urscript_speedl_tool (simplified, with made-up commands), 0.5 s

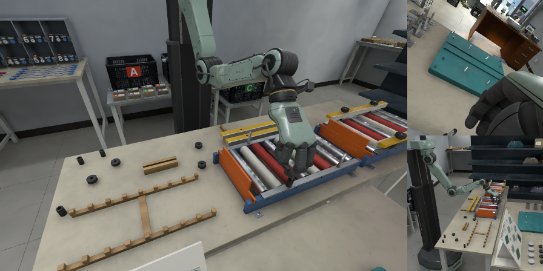R 234 348 352, 2 100 -5, 13 -6 -99, 27, tips 19 33 149, 30 79 150, 8 79 149, -13 48 80. Base. Camera 487, 1 59 81, 100 -2 0

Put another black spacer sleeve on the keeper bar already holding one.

speedl(in_tool([-0.257, -0.102, 0.007, 0.00, 0.00, 0.00]), a=5)
rq_move(197)
set_thumb([0.000, 0.000, 0.000])
set_index([0.000, 0.000, 0.000])
set_middle([0.000, 0.000, 0.000])
set_ring([0.000, 0.000, 0.000])
set_base([0.000, 0.000, 0.000])
